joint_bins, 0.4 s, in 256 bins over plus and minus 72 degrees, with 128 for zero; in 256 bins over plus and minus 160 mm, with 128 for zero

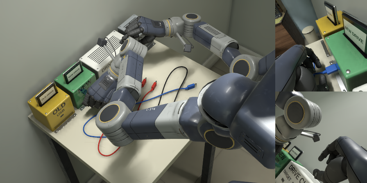R joints -32 48 55 44 64 -75 -109, 627 116 143, 37 81 -47, 10 46 88, 11, tips 15 28 125, 15 65 126, 6 43 74, -10 40 66, -22 39 59. L joints 28 63 -88 66 25 -106 147, 572 301 33, 29 18 -94, 24 -96 -11, 8, tips 18 -30 107, 18 -64 108, 7 -43 73, -10 -40 64, -22 -40 58. Torso joints 569. Base. Camera -226 610 1112, 53 -32 -78, -59 -80 -7

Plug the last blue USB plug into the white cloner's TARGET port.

128 128 128 128 128 128 128 30 128 128 128 128 128 128 128 128 128 128 128 128 128 128 128 131 129 129 137 128 121 128 22 128 128 128 128 128 128 128 128 128 128 128 129 128 129 129 128 128 128 128
